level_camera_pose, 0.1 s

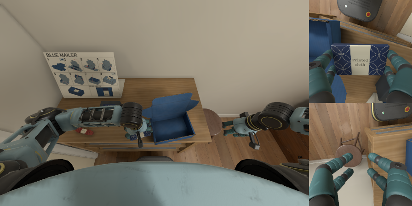R 381 515 155, 1 100 9, -99 0 11, 30, tips 18 -23 131, 19 23 131, -19 23 131, -19 -23 131. L -79 520 159, -2 100 8, -96 0 -28, 100, tips 19 58 131, 19 -59 131, -19 -59 131, -19 58 131. Base. Head 0 58. Camera 1426, 0 85 53, 100 0 0
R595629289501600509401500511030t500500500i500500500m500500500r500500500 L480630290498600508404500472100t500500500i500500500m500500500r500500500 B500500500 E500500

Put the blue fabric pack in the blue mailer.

R595629289500600509401499511030t500501500m500499500 L497629288498600509401499487086t500488502i500520503m500521503r500480502
